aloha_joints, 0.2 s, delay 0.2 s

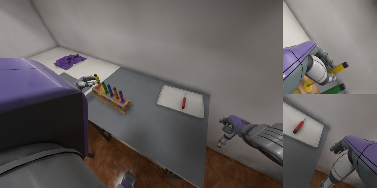R joints 77 55 -69 129 -147 82 -109, 457 -158 915, 0 0 -100, 100 0 0, 96, tips 15 -12 123, 21 106 124, 4 106 125, -13 107 122. L joints -1 28 53 85 124 -56 4, 354 519 948, 70 -71 0, -71 -70 5, 12, tips 15 -32 125, 24 -59 126, 6 -60 125, -10 -43 56. Torso joints 445. Base. Head 34 49. Camera 145 44 1327, 54 37 -75, 57 -82 0
[-0.015, 0.481, 0.921, 1.483, 2.159, -0.986, 0.070, 0.13, 0.015, -0.032, 0.125, 0.024, -0.059, 0.126, 0.006, -0.060, 0.125, -0.010, -0.043, 0.056, 1.347, 0.964, -1.204, 2.259, -2.567, 1.425, -1.910, 1.00, 0.015, -0.012, 0.123, 0.021, 0.106, 0.124, 0.004, 0.106, 0.125, -0.013, 0.107, 0.122, 0.445, 0.000, 0.000, 0.000, 0.601, 0.850]

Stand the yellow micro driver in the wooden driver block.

[0.001, 0.474, 0.913, 1.455, 2.158, -0.999, 0.043, 0.01, 0.018, -0.051, 0.119, 0.022, -0.050, 0.122, 0.005, -0.053, 0.122, -0.010, -0.043, 0.056, 1.347, 0.964, -1.204, 2.259, -2.567, 1.424, -1.910, 1.00, 0.015, -0.012, 0.123, 0.021, 0.106, 0.124, 0.004, 0.106, 0.125, -0.013, 0.107, 0.122, 0.445, 0.000, 0.000, 0.000, 0.599, 0.850]
